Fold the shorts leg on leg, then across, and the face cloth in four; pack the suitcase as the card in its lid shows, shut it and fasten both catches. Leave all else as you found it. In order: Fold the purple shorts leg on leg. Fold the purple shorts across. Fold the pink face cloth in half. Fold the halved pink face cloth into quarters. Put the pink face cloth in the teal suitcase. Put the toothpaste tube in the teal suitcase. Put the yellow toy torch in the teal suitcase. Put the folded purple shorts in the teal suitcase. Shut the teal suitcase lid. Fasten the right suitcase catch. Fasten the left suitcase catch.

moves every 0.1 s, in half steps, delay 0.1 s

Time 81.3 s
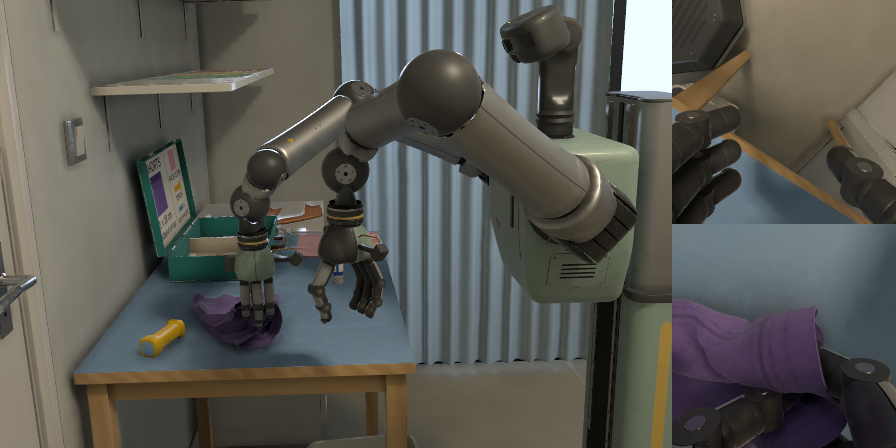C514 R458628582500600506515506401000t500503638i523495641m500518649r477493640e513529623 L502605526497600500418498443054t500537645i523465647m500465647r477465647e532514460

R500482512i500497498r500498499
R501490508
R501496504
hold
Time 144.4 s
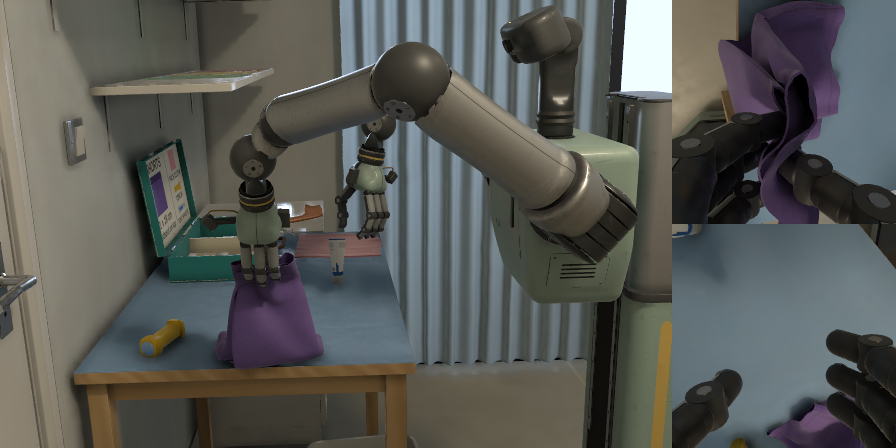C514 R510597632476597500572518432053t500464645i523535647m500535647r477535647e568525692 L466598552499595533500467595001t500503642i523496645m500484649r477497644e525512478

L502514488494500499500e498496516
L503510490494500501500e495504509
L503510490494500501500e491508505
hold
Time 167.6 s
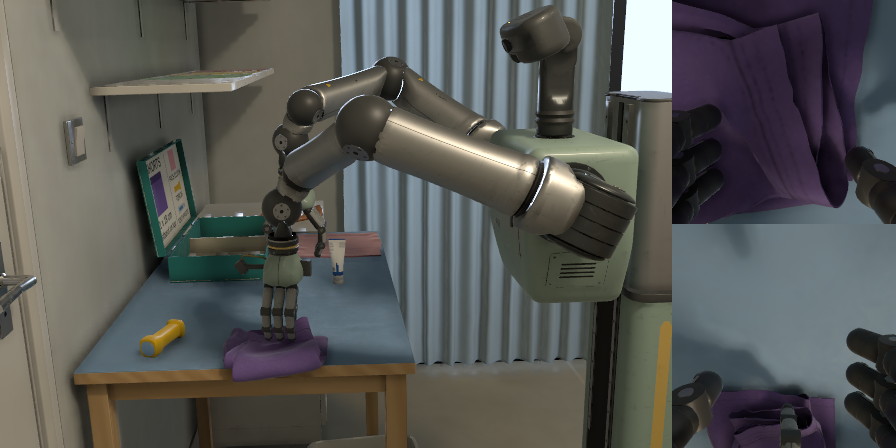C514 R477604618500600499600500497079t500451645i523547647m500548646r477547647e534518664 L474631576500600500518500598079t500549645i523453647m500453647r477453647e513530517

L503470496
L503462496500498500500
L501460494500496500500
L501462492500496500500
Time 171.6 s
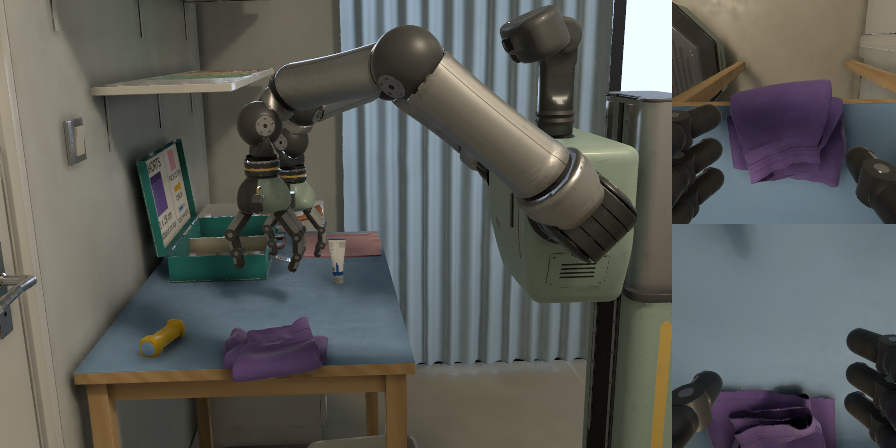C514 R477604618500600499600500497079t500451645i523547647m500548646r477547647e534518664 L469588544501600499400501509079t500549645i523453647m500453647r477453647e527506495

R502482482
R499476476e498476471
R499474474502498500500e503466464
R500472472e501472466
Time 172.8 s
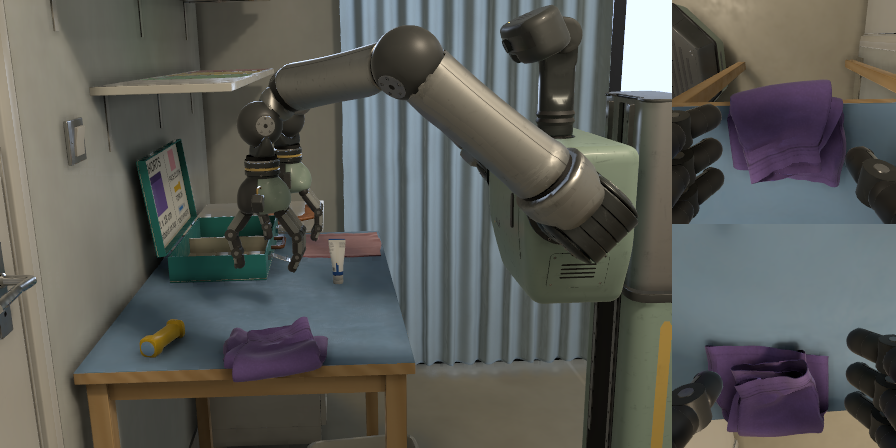C514 R476592606500600500600500499079t500451645i523547647m500548646r477547647e534508652 L469588544501600499400501509079t500549645i523453647m500453647r477453647e527506495

hold
R502498498 B493496500
B481489500
B468482500
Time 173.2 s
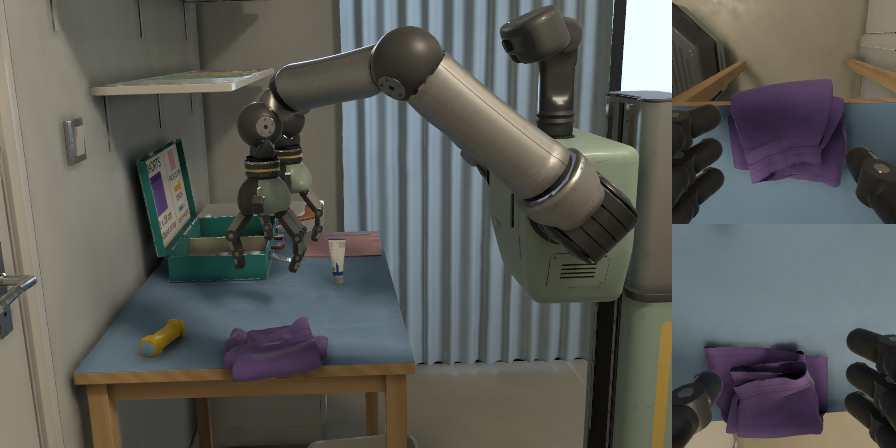C514 R477592606501600500600499499079t500451645i523547647m500548646r477547647e535508652 L470589545501600500400501509079t500549645i523453647m500453647r477453647e527506495

B458476499
B451472498
B450471499
B452472499
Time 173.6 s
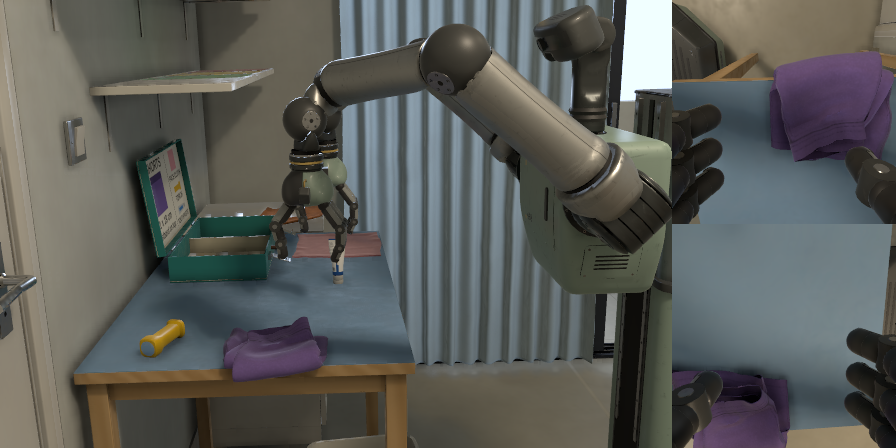C514 R500591620500600500600500499079t500451645i523547647m500548646r477547647e558508665 L493587558500600499400500509079t500549645i523453647m500453647r477453647e550506508

B457475499
B467481499
B479488500
B491494500
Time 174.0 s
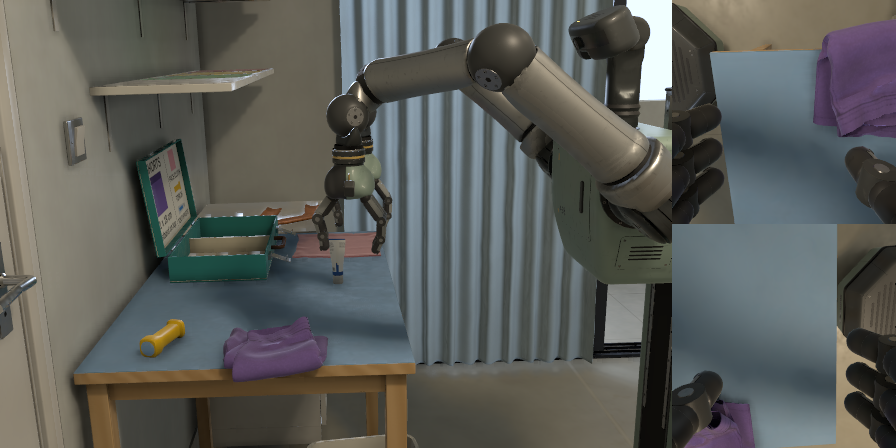C514 R515592629500600500600500499079t500451645i523547647m500548646r477547647e572509674 L508588567500600499400500509079t500549645i523453647m500453647r477453647e564506517

B499496500
B501492500
B501485500
B501478500
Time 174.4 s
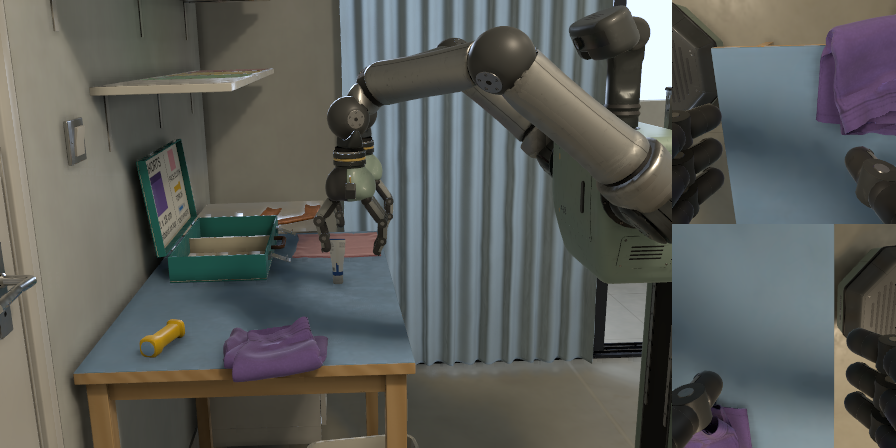C514 R514592630501600501600499499079t500451645i523547647m500548646r477547647e573509675 L507589568501600500400501509079t500549645i523453647m500453647r477453647e565506519

B500471500
B500465500
B500459500
B501455500
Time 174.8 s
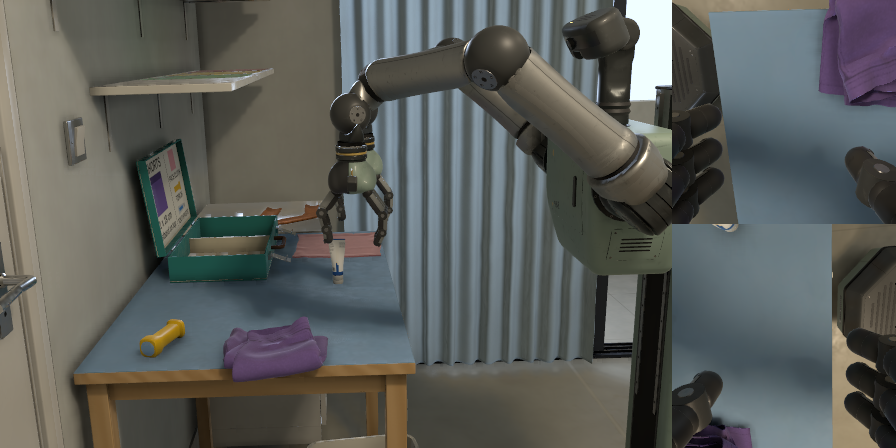C514 R515592646500600500600500499079t500451645i523547647m500548646r477547647e573508692 L508588585501600499400501509079t500549645i523453647m500453647r477453647e565506535

L502498500 B501449500
B501445501
B501442500
B501436500
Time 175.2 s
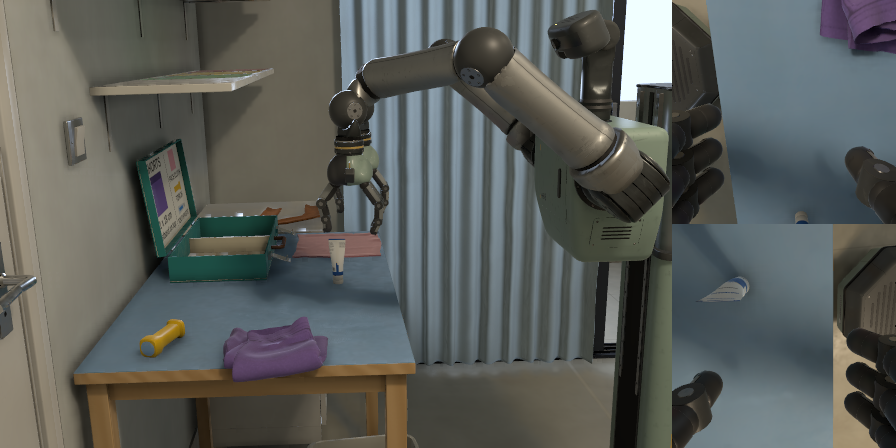C514 R514592666500600500600500499079t500451645i523547647m500548646r477547647e573509709 L508588605501600499400501509079t500549645i523453647m500453647r477453647e565506552

B501435500
B501431500
B501430500
B501429500
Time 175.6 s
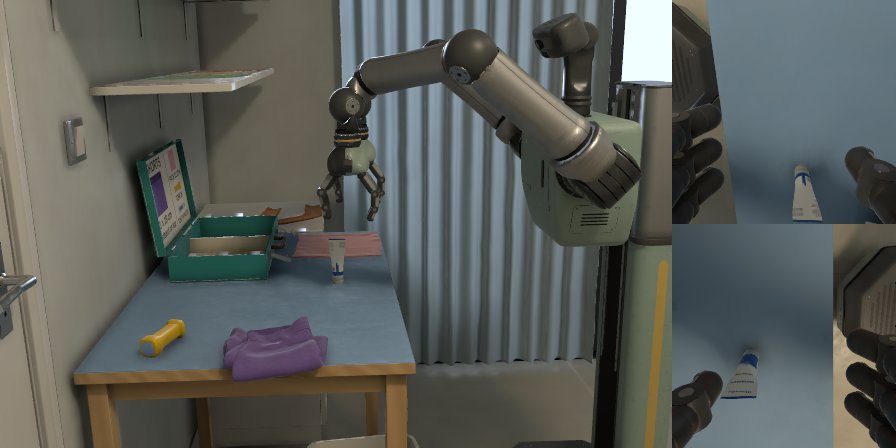C514 R514592696500600500600500499079t500451645i523547647m500548646r477547647e572508738 L507588634501600499400501509079t500549645i523453647m500453647r477453647e564506581

B501428500
B501426501
B501426501
B501429500
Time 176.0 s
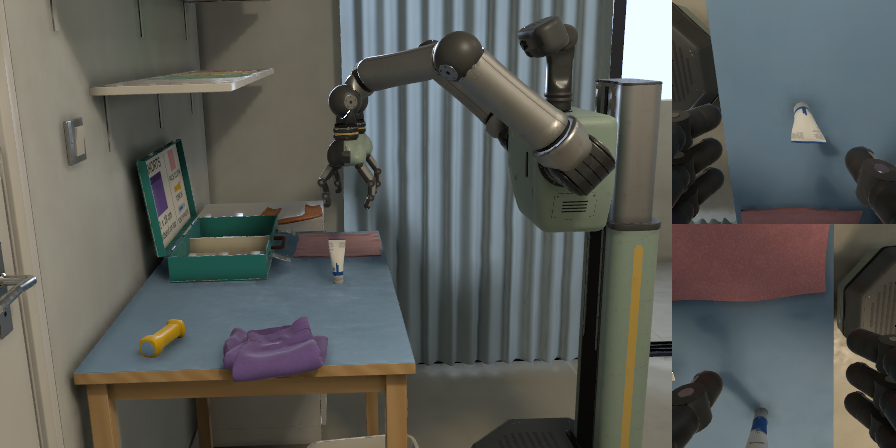C514 R514592731500600500600500499079t500451645i523547647m500548646r477547647e572508777 L507588670501600499400501509079t500549645i523453647m500453647r477453647e564506620

B501430500
B501431500
B501434500
B501438500
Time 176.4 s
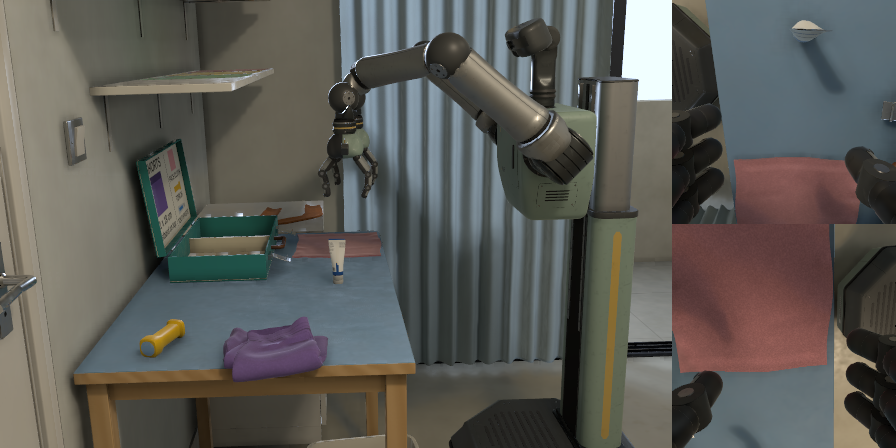C514 R513592757500600500600500499079t500451645i523547647m500548646r477547647e572509800 L507588696501600499400501509079t500549645i523453647m500453647r477453647e564506643

B501441500
B501445500
B500450500
B500456500
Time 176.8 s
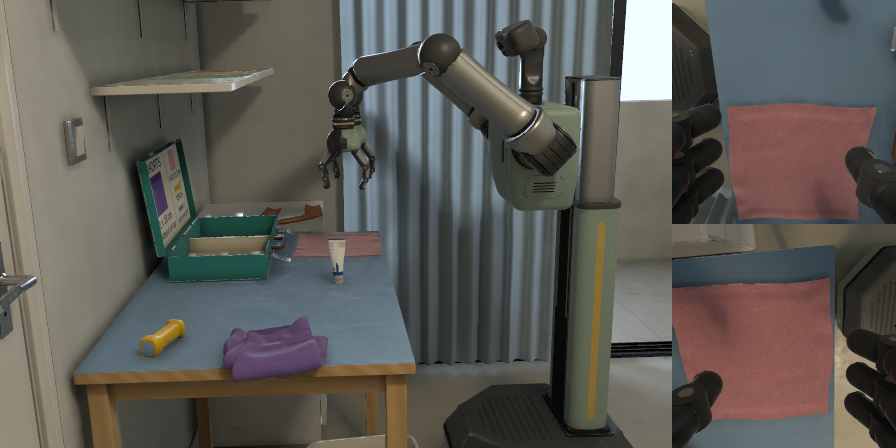C514 R513592783500600500600500499079t500451645i523547647m500548646r477547647e571508825 L507588721501600499400501509079t500549645i523453647m500453647r477453647e564506669

B501461500
B501466500
B500472500
B500478500
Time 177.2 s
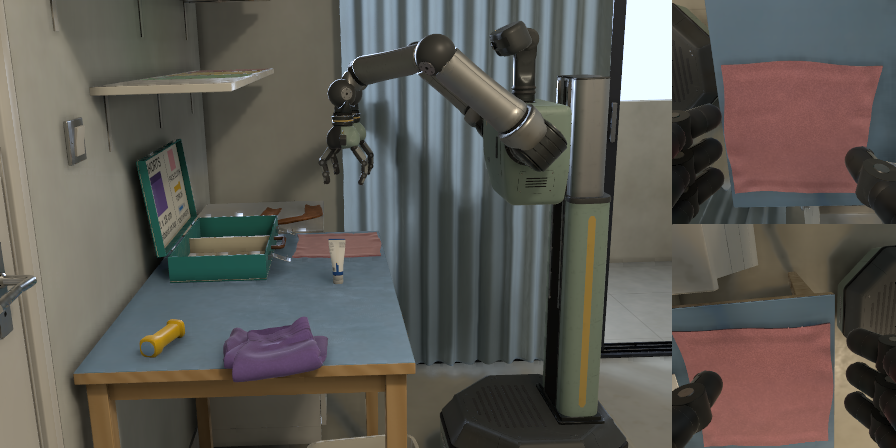C514 R513592799500600500600500499079t500451645i523547647m500548646r477547647e571508843 L506588737501600499400501509079t500549645i523453647m500453647r477453647e564506686

B500485500
B500491500
hold
hold
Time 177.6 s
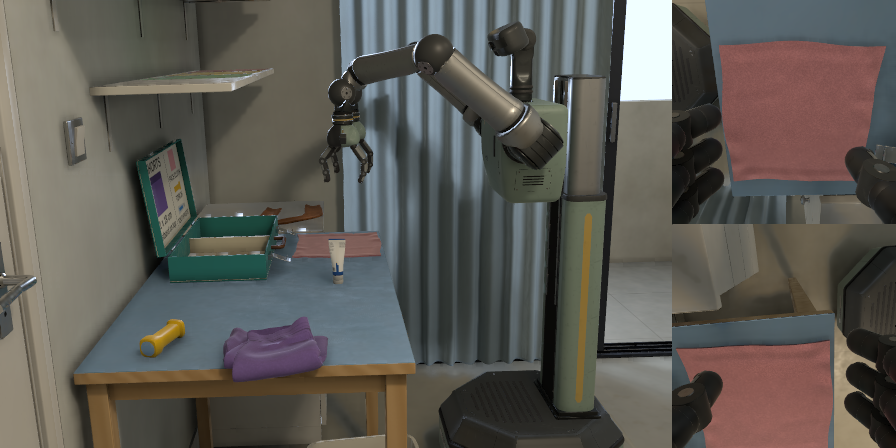C514 R513592805500600500600500499079t500451645i523547647m500548646r477547647e571508850 L507588743501600499400501509079t500549645i523453647m500453647r477453647e564506693

hold
hold
hold
hold
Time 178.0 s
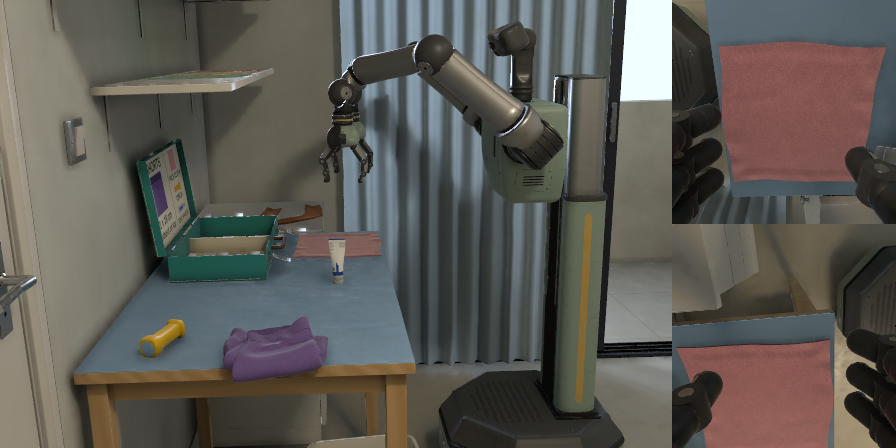C514 R513592804500600500600500499079t500451645i523547647m500548646r477547647e571509850 L506588743501600499400501509079t500549645i523453647m500453647r477453647e564506694

hold
hold
R506504489t500501500i500499500m500499500r500499500 L509506495500498500500t500499500
R511510479t500503500i500498500m500498500r500498500 L515516494t500495500i500502500m500502500r500502500
R514516474t500503500r500499500 L517522490502496500500t500499500i500501500m500501500r500501500
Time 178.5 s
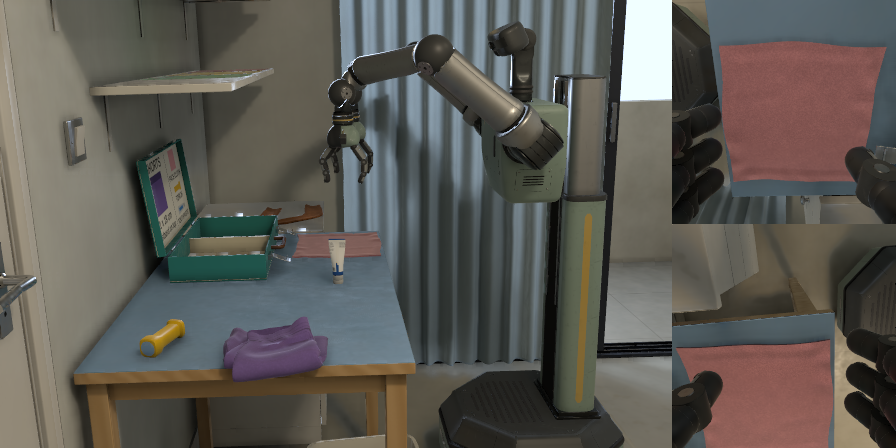C514 R514593803500600500600500499078t500451645i523547647m500547646r477547647e571509850 L507589743501600499400501508078t500549645i523453647m500453647r477453647e563506692

R512516471t500507500i500497500m500497500r500497500 L518522488502496500500t500499500
R512518469t500502500m500497500 L520526489500496500500t500494500i500503500m500503500r500503500
R514522470m500498500r500498500 L519528490500496502500t500499500
R514524470t500506499i500495500m500495500r500495500 L521530491500496500500t500501500i500501500m500501500r500501500
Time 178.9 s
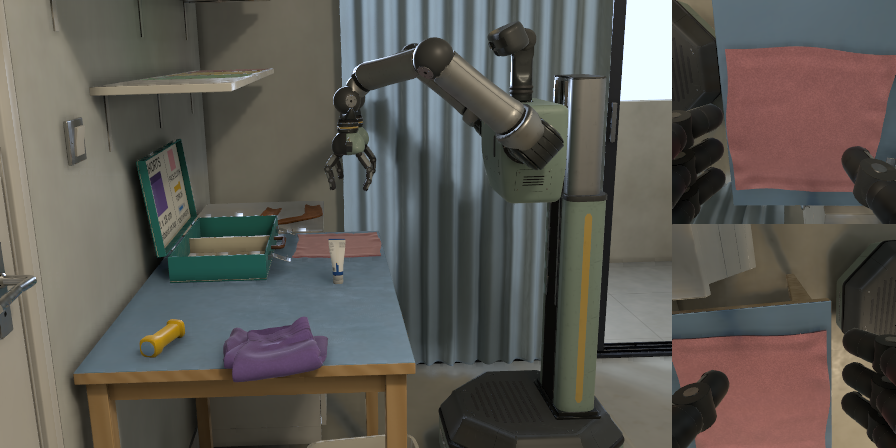C514 R515596798500600500600500499071t500455645i523544647m500545646r477545647e569510848 L510594741501600500400501506074t500546645i523454647m500454647r477454647e563508687

R514526470t500502500i500497500m500497500r500497500 L522532489500496500500t500497499i500503500m500503500r500503500
R512528469t500503500 L519534490502496500500t500500499i500501500m500501500r500501500
R514530472t500507500i500496500m500495500r500496500 L519536490502496500500t500497500i500504500m500504500r500504500
R514532474t500501500i500499500m500499500r500499500 L519538490500496500500t500497500i500502500m500502500r500502500
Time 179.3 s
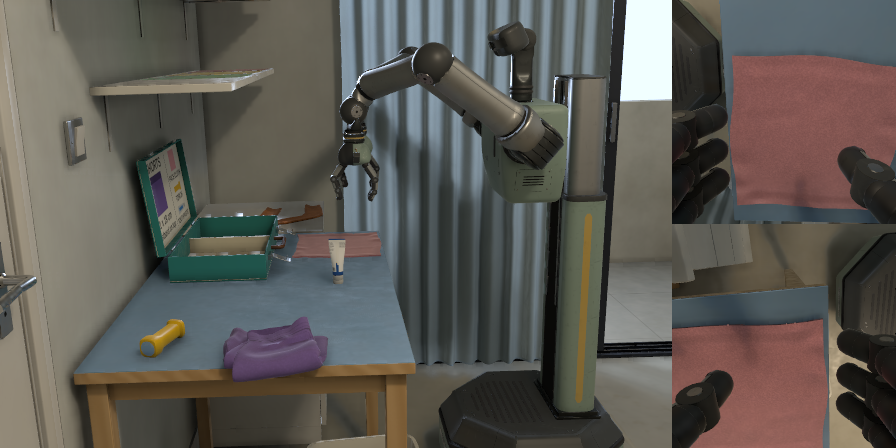C514 R518602791500600500600500499066t500458645i523541647m500541646r477542647e565513846 L514601739500600500400500503069t500544645i523457647m500457647r477457647e561511682

R511534477t500505500i500497500m500497500r500497500 L517538492t500493500i500504500m500504500r500504500
R511534481t500499500 L515538496500498500500t500498500i500502500m500502500r500502500
R510534483t500501500 L513540496t500497500i500505500m500505500r500504500
R508534487t500502500e487514490 L513540496t500496500i500502500m500502500r500502500
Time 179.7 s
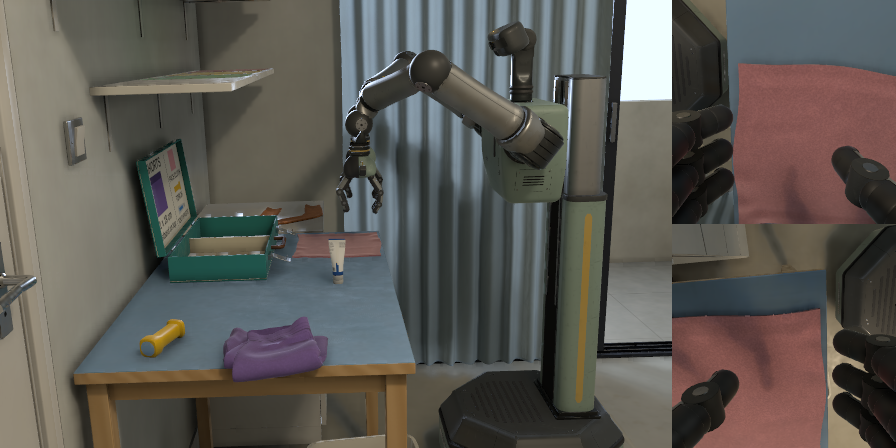C514 R520611786500600500600500499059t500462645i523538647m500538646r477539647e561517844 L518611737500600500400500500062t500540645i523460647m500460647r477460647e558517678

R508538489t500506499i500497500m500497500r500497500 L513542496t500499500
R505538493t500502500 L508538497t500498500i500503500m500503500r500503500e490516499
R507540493t500503500 L508540499t500496500
R507538495t500508499i500495500m500495500r500495500 L508538499t500499500i500501500m500501500r500501500
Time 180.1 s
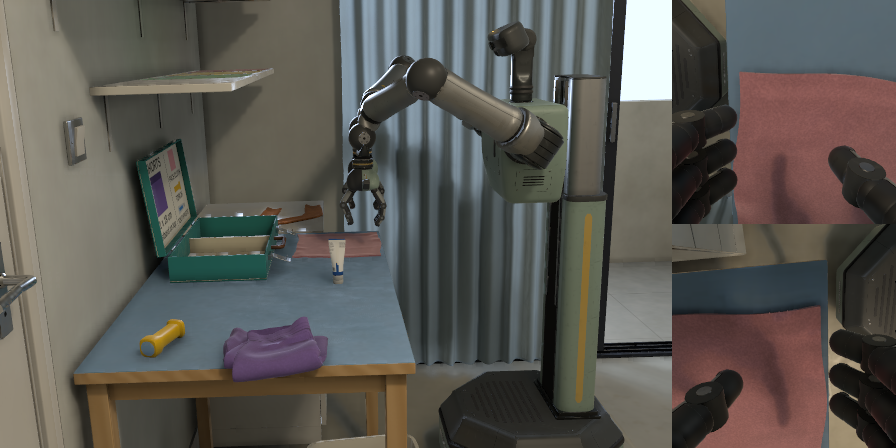C514 R521618784500600500600500499054t500465645i523536647m500536647r477537647e559520842 L519619736500600500400500500058t500538645i523463647m500462647r477463647e557520677

R507538495t500502500i500497500m500497500r500497500 L510538497t500497500i500503500m500503500r500503500
R505536495t500502500 L506534499i500502500m500502500r500502500
R505536495t500505499i500496499m500496499r500496499 L506534499t500493498i500504499m500504499r500504499
R503534496t500499500i500497500m500498500r500497500 L504532501t500497500i500503500m500503500r500503500
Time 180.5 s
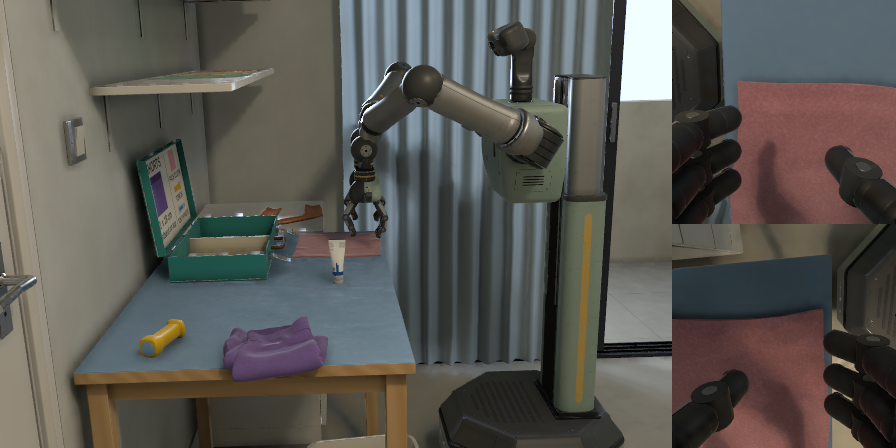C514 R522627783500600500600500499047t500468645i523533647m500533647r477533647e556525841 L520627736500600500400500500052t500535645i523465647m500465647r477465647e554524677

R502532498t500504500i500498500m500498500r500498500 L504530501i500501500m500501500r500501500
R502528500t500499501 L504526499t500495500i500503500m500503500r500503500
R502524500t500501500i500499500r500499500 L504522499t500499500
R502514500t500499500m500499500 L502514500t500496500
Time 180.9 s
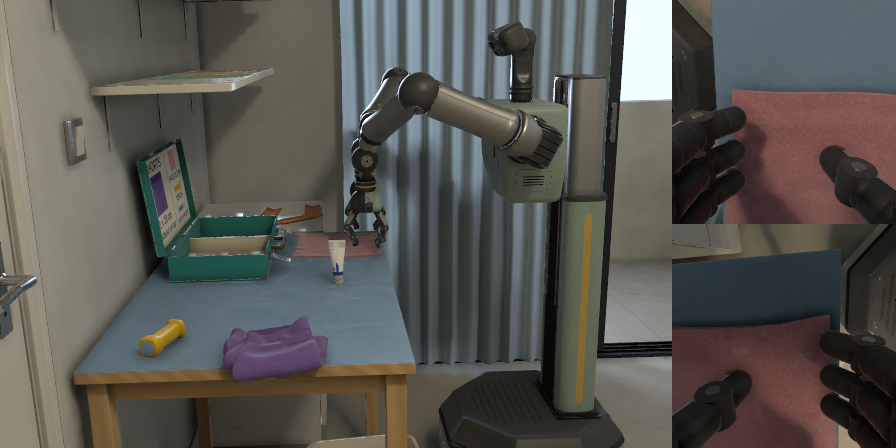C514 R522635782500600500600500499042t500470645i523531646m500530646r477531646e553530840 L521635736500600500400500501044t500531645i523469647m500469647r477469647e552529677

Rt500499500i500499500r500499500 Lt500491498i500505499m500505499r500505499
Rr500499500 Lt500501500i500501500m500501500r500501500
hold
hold
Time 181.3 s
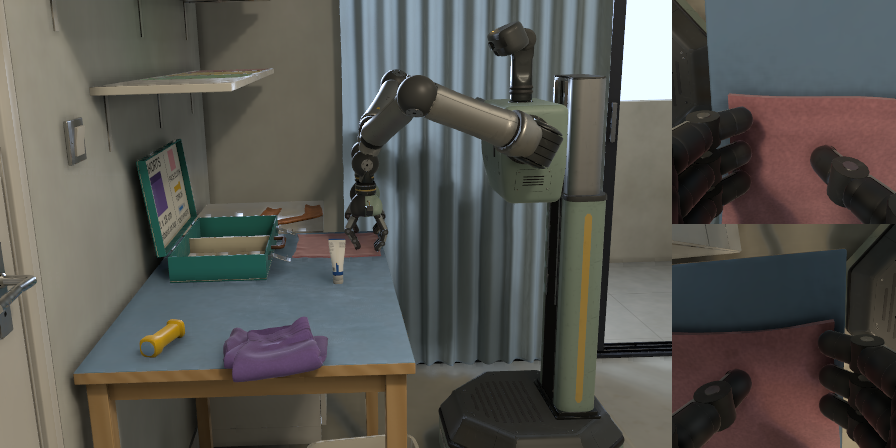C514 R522636782500600500600500499042t500470645i523530646m500530646r477530646e553530841 L521636736500600500400500500038t500527644i523472646m500472646r477472646e552529677

R502498498
hold
R502498498
L502498502
hold
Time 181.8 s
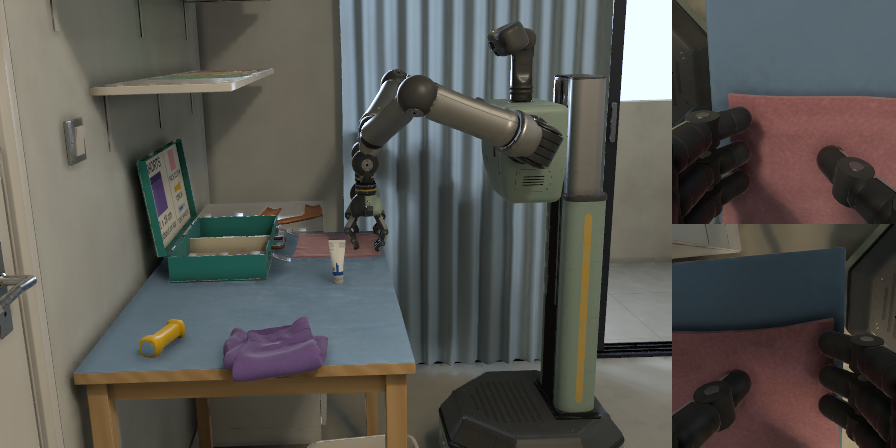C514 R522636782500600500600500499042t500470645i523530646m500530646r477529646e553530840 L521636736500600500400500500042t500530645i523471646m500471646r477471646e552529677

L502498500
hold
R502500498 L502500498
R502504498 L502502500
R502504500 L502504500
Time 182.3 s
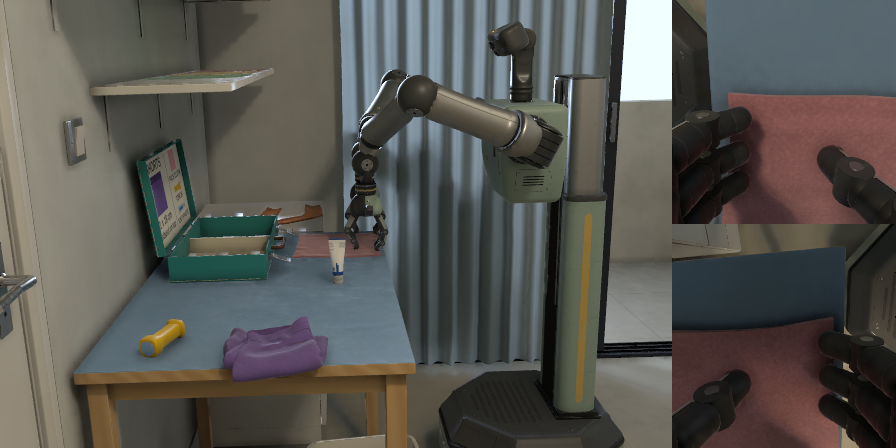C514 R522636782500600500600500499042t500470645i523530646m500530646r477529646e553530840 L521636736500600500400500500042t500530645i523471646m500471646r477471646e552529678

hold
hold
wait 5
R502502500 L502502500
R502504500 L502504500
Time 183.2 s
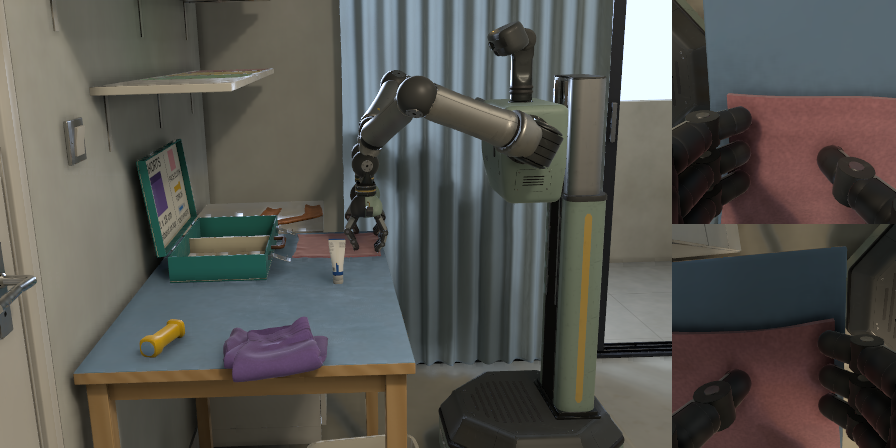C514 R522637782500600500600500499042t500470645i523530646m500530646r477529646e553531840 L521637736500600500400500500042t500530645i523471646m500471646r477471646e551530678

hold
hold
hold
R502502500 L502502500
R502504500 L502504500
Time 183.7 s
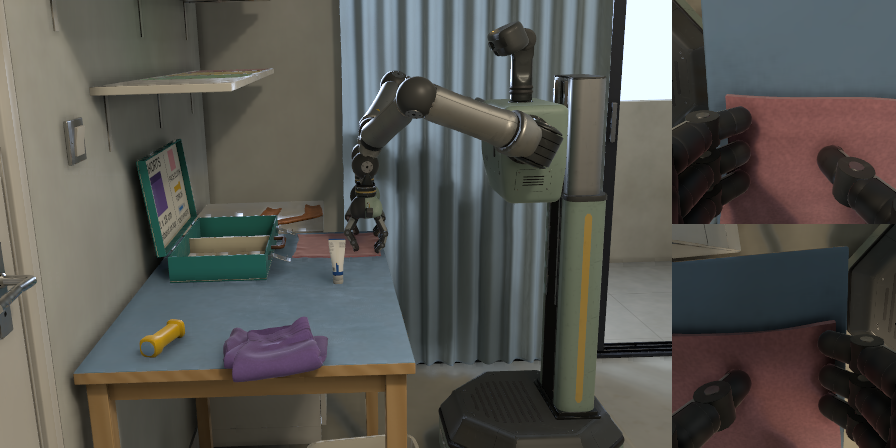C514 R522638782500600500600500499042t500470645i523530646m500530646r477529646e553531840 L521638736500600500400500500042t500531645i523471646m500471646r477471646e551530678

hold
hold
hold
R502502500 L502502498
R502504500 L502506498
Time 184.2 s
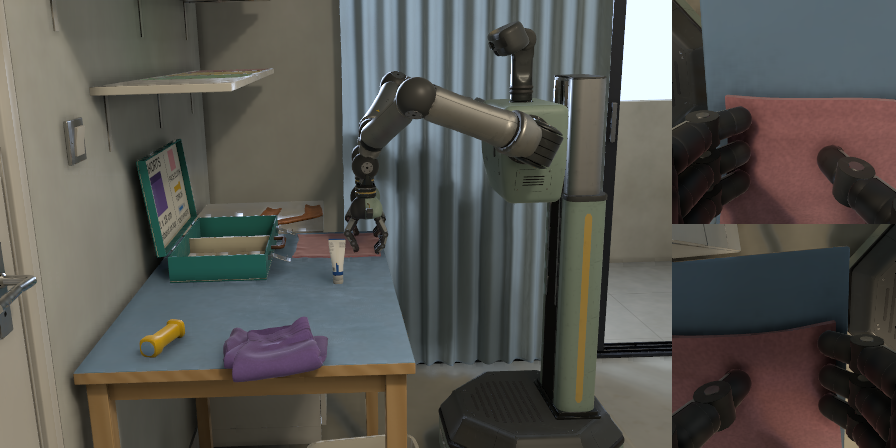C514 R522638782500600500600500499042t500470645i523530646m500530646r477529646e552532840 L521638736500600500400500501042t500531645i523471646m500471646r477471646e551531678

R502504500
Re499498494
Rm500499500 Li500499501
Rm500499501 Lm500499501r500499501
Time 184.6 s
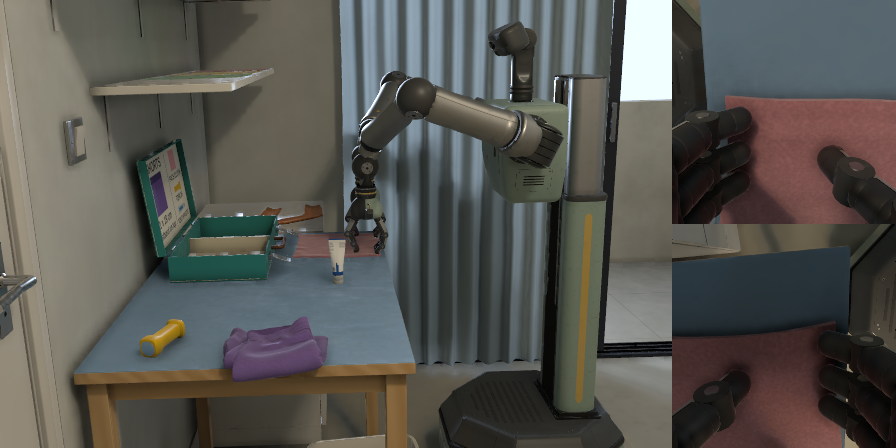C514 R522639782500600500600500499042t500470645i523529646m500530646r477529646e552531840 L521638736500600500400500500042t500531645i523471646m500471646r477471646e551531678

Rt500499501i500499501 Lt500500501
R500502500500498498500 L500504500500500498500
R500504500501498494500t500501500m500498500r500499500 L500504500501500494500t500499500i500501500m500501500r500501500
Rt500503499i500498499 Lt500497500i500502500m500502500r500502500
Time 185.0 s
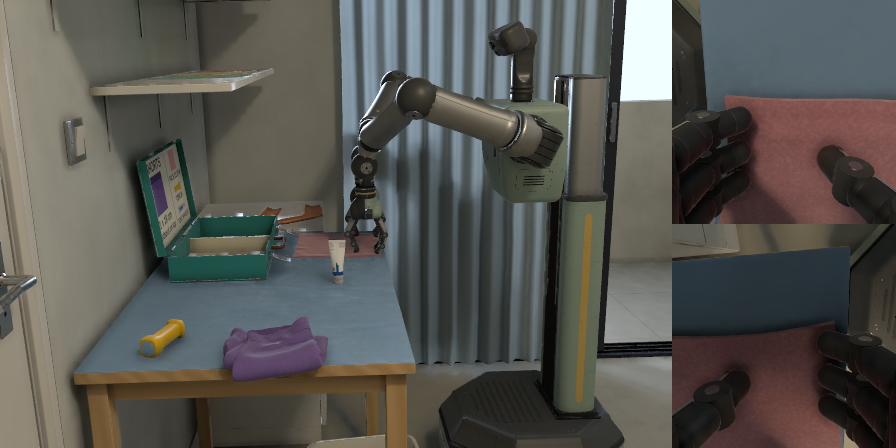C514 R522639782501600500600499500042t500469645i523529647m500529647r477529646e552531839 L521638736502600500400502500041t500530645i523471647m500471647r477471647e551531678

Rt500509498i500495499m500494499r500496500 Lt500491498i500505499m500505499r500505499
Rt500514496i500492498m500492498r500493499 Lt500486496i500508498m500508498r500508498
Rt500513497r500493499 Lt500489497
Ri500495499m500495499r500494499 Lt500494499i500504500m500504500r500504500
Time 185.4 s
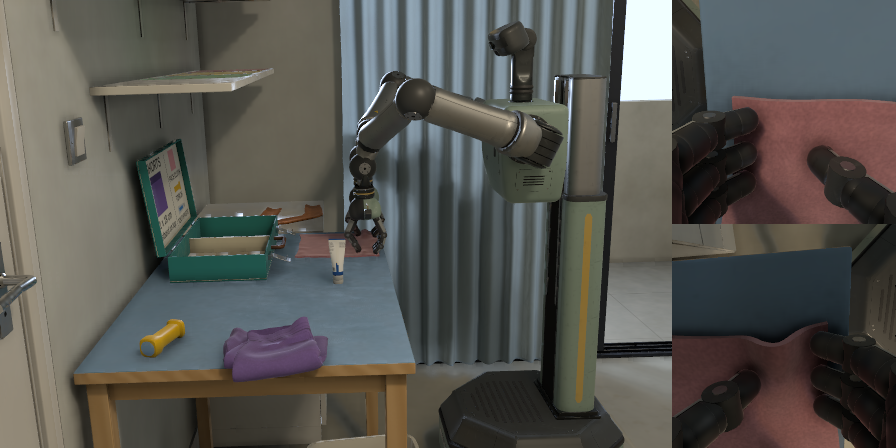C514 R522639782503600500600497500027t500478643i523524646m500523646r477525646e552531839 L521639736503600500400503500027t500522643i523477645m500477645r477476645e551531678

Rt500502500i500497500m500497500r500497500 Lt500499501
Rt500499501 Lt500501502
Rt500497502i500500501m500500501r500500501 Lt500503501m500500501r500500501
Rt500493503i500502501m500502501r500501501 Lt500505502i500499501m500499501r500499501
Rt500493503i500502501 Lt500505502
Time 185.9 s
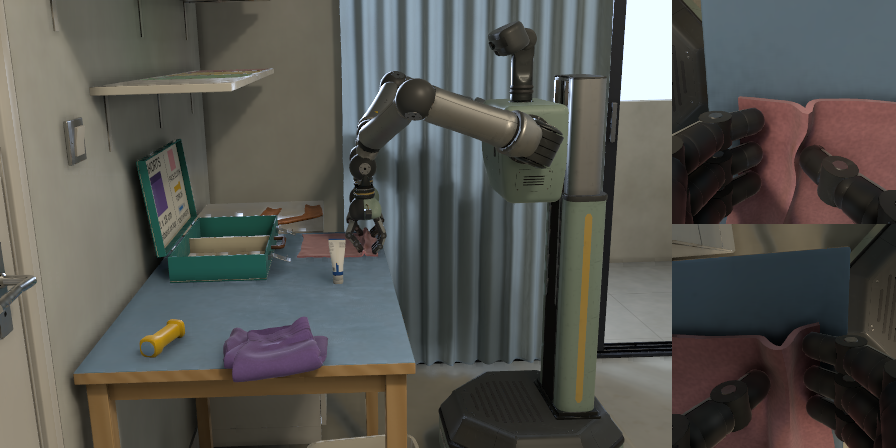C514 R522639782503600500600497500020t500482643i523520646m500520646r477521646e552532839 L521639736503600500400503500023t500520643i523479646m500479646r477479646e551531678

Rt500496502i500501501m500500501r500500501 Lt500503502i500500501m500500501r500500501
Rt500500501 Lt500499500m500501500r500501500
Rt500507498i500497499m500496499r500496499 Lt500493498i500504499m500504499r500504499
Rt500512496i500493498m500493498r500493498 Lt500488496i500507498m500507498r500507498
Rt500512496m500493498r500493498 Lt500488496m500507498r500507498
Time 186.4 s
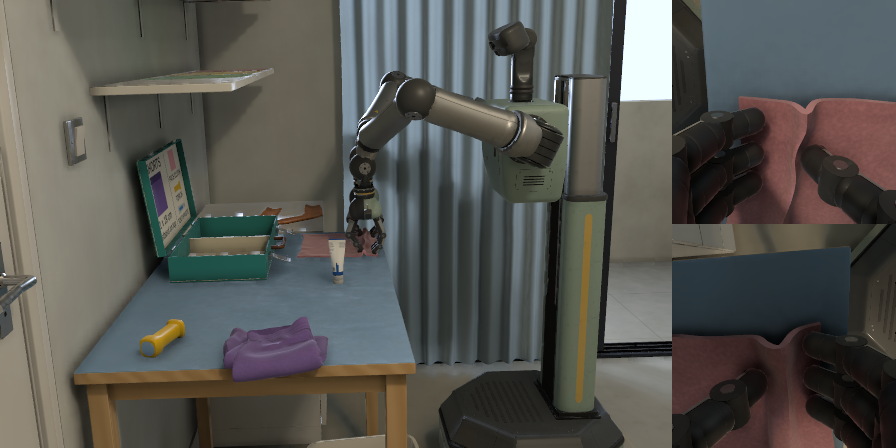C514 R522639782503600500600497500016t500484643i523519645m500518645r477518646e552532839 L521639736503600500400503500017t500516643i523482646m500482646r477482646e551531678

Rt500510497i500494499m500494499r500494499 Lt500490497i500506499m500506499r500506499
Ri500496499r500496499 Li500504499m500505499r500505499
Rt500505499i500496500m500496500r500496500 Lt500495499i500504500m500504500r500504500
Ri500497500 Lt500496499i500504500m500504500r500504500
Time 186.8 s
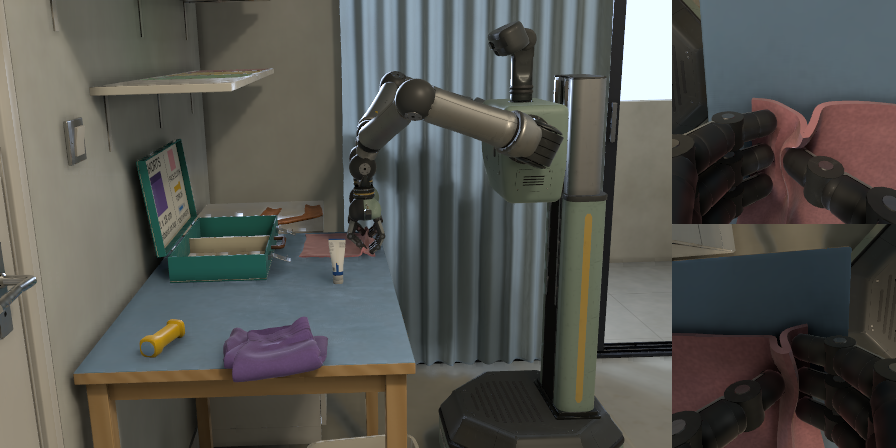C514 R522639782503600500600497500004t500491641i523513644m500514645r477513644e552532839 L521639736503600500400503500005t500509641i523487644m500486645r477487644e550531678

Rt500505499i500497500m500495499r500497500 Lt500495499m500505500
Rt500506498i500497500m500494499r500496499 Lt500494498i500503499m500506499r500504499
Ri500497500 Li500503499r500504499
Rt500507497 Lt500493497i500503499m500506498
Ri500497499m500493498r500497499
hold
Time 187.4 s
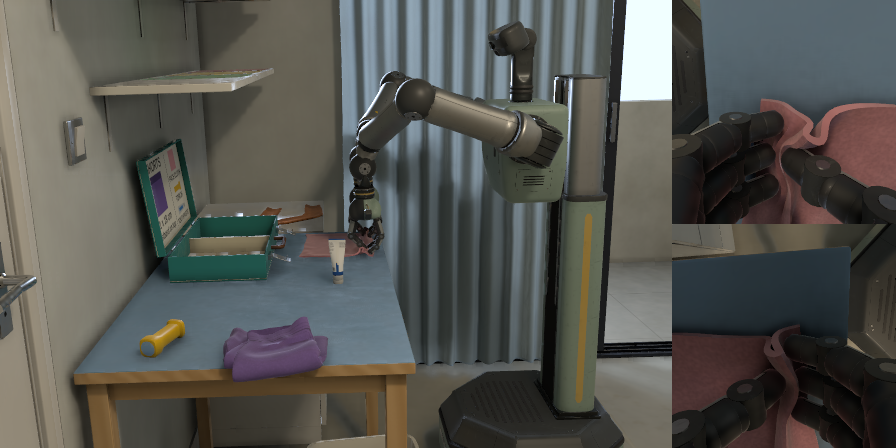C514 R522639782503600500600497500003t500492642i523509644m500513646r477510644e552532839 L521639736503600500400503501003t500507641i523491644m500487645r477491644e551531678

Li500502500m500507498
Ri500499500
Lr500503500
hold
Rr500497499
Rt500508497 Lt500493497i500502499
hold
Ri500499500
Rm500492498 Li500502500
Ri500498500
Rr500497500 Lr500503499
Lm500508498
Rt500508496r500496499 L502500498t500492497
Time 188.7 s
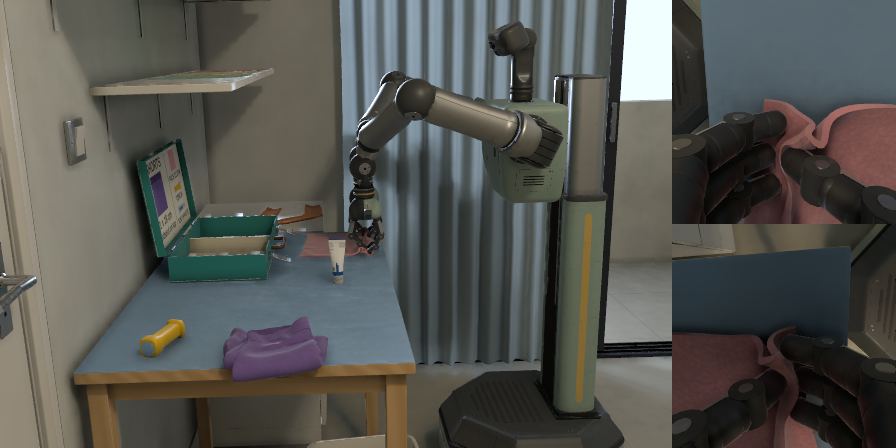C514 R522639782503600500600497500003t500492642i523507644m500513646r477509645e552532839 L521639736503600500400503501003t500507642i523492645m500487646r477492645e551531678

R502494500t500509496m500491498 L502494498
R504486501500502502500 L502488498500500502500i500502499
R506480501499502504500 L504480499499500504500r500503499e508482501
R506476501499500504500i500498499 L508476499499500504500i500502499m500509497
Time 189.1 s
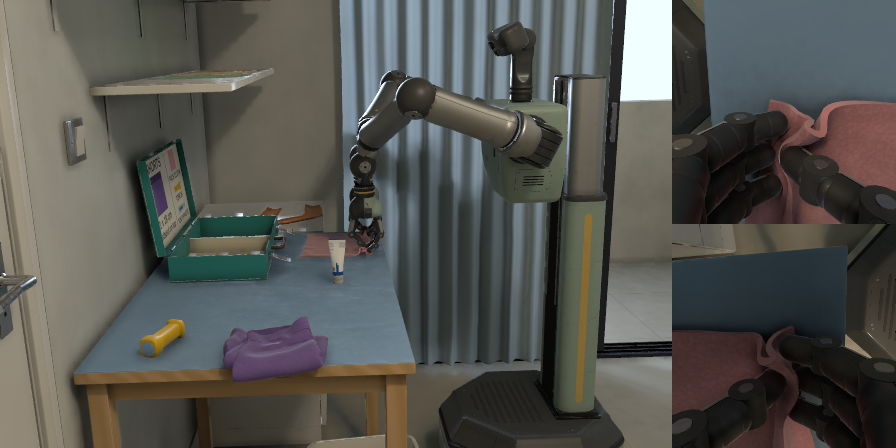C514 R522637782502600500600498499003t500492642i523506644m500513647r477508645e552531839 L521637736502600500400502501002t500507642i523493644m500487646r477493645e551531678

R508472501r500497499 L510474499499500504500
R508472501500500502500 L508472499t500492496i500502500
R508472501 L508472499r500503499
R510472501m500491497r500497499 L510472499
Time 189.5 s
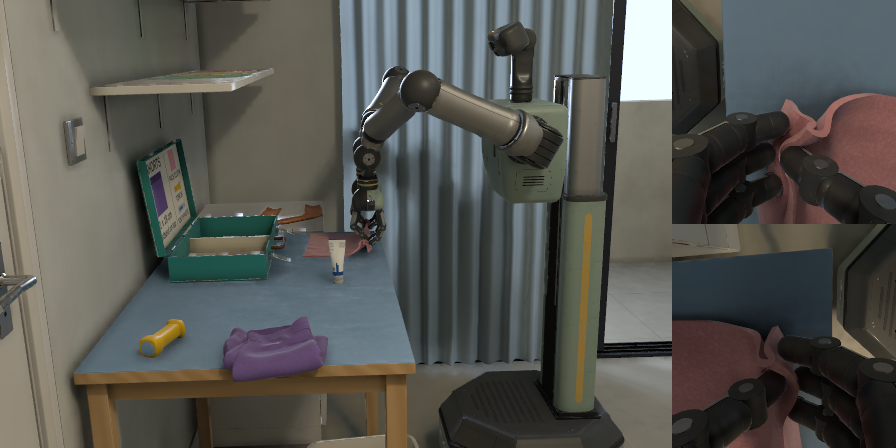C514 R523632782500600500600500500003t500492643i523505644m500513647r477508645e554528841 L522632736500600500400500501002t500507642i523494644m500487646r477493645e553526677

R512472502 L510472499
R512474502 L510472499
R512474500 L512476500
R512476500 L512478500
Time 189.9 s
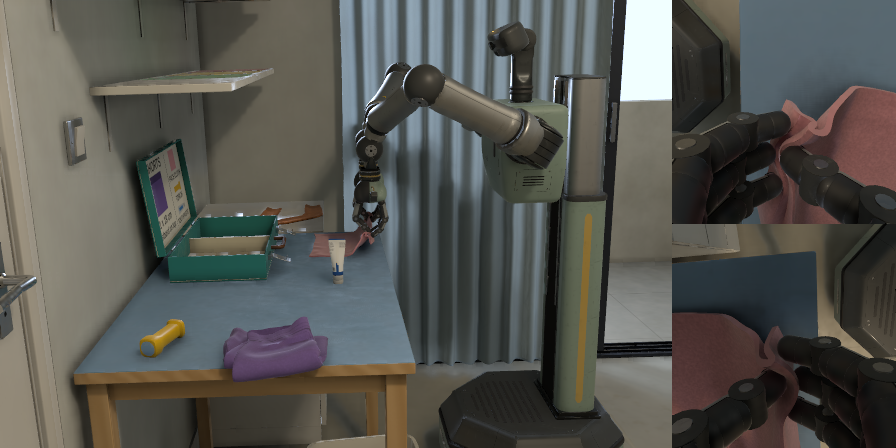C514 R525626782500600500600500500003t500492643i523505644m500513647r477508645e556525843 L524626736500600500400500501002t500507642i523494644m500487646r477493645e555523675

R512480502 L512480500
R510484501 L510484499
R506490501 L506490499
hold
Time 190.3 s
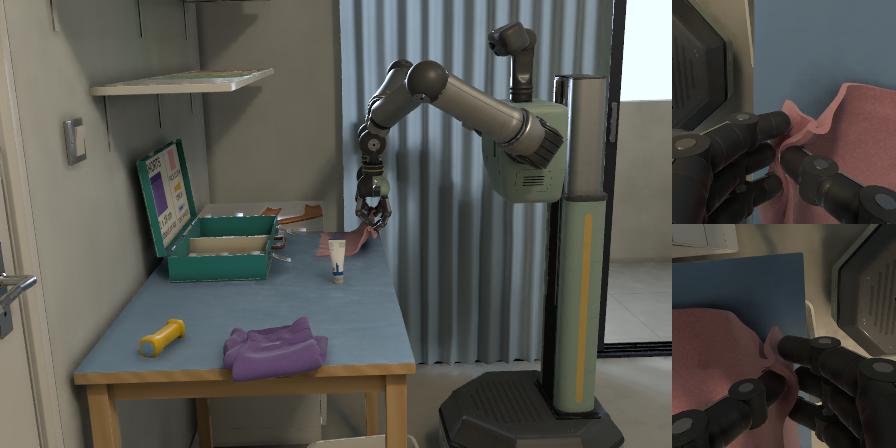C514 R527622782500600500600500500003t500492643i523505644m500513647r477507645e558522844 L526622736500600500400500501002t500507642i523494644m500487646r477493645e557521674

R502498500
L502500500
L502500500
R496498501 L496498499
R488498500 L488496498
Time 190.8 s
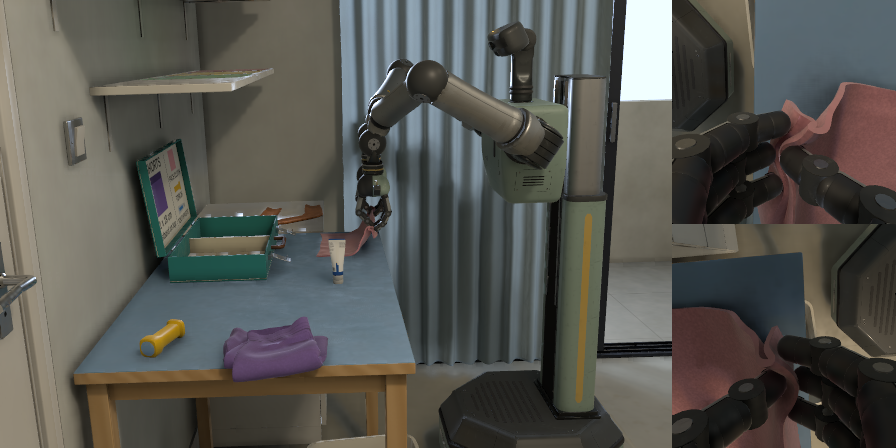C514 R527622782500600500600500500003t500492643i523505644m500513647r477507645e558522844 L526622736500600500400500501002t500507642i523494644m500487646r477493645e557521674

R484498500e498496488 L484496498
R482496502 L482498498
R482496502 L480498497
R480498501 L478498499
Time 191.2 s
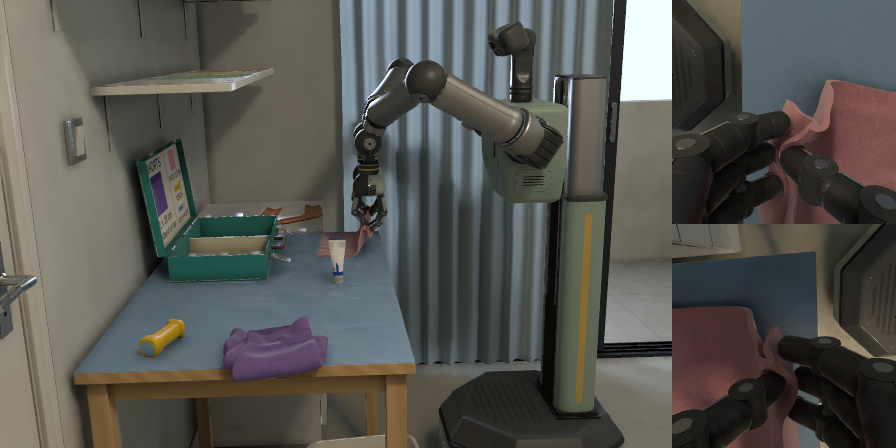C514 R524622782501600500600499500003t500492643i523505644m500513647r477507645e558521842 L523622736500600500400500501002t500507642i523494644m500487646r477493645e556521675

R478500501 L478498499
R478500501 L476498497
R478502501 L476502497
R478504501500500500500 L476504497
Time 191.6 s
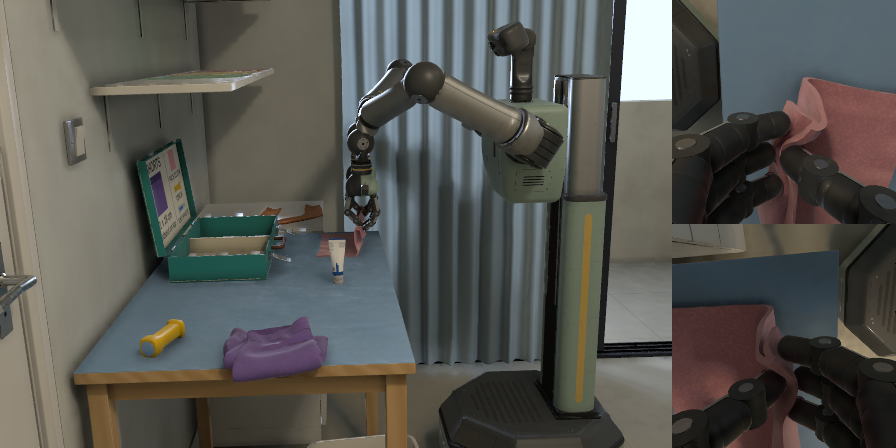C514 R519622782501600500600499500003t500492643i523505644m500513647r477508645e557522840 L518622736501600500400501501002t500507642i523494644m500487646r477493645e556522677

R476508501500500498500 L474508499500500498500
R476512501501500496500 L474512499499500496500
R476514501501500494500 L474514497499498494500
R476514501501500494500 L476514497501498494500
